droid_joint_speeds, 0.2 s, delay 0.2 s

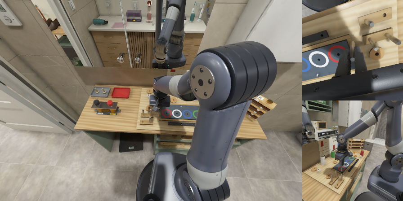R joints -32 29 102 1 50 22, 384 209 124, -1 0 -100, -18 98 1, 11. Torso joints 481. Base. Camera 13 171 718, 58 14 -80, 23 -97 0

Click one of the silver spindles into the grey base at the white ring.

[0.58, 0.11, -0.06, 0.00, -0.04, -0.58, 1.00, 0.000, 0.000, 0.000, 0.00]
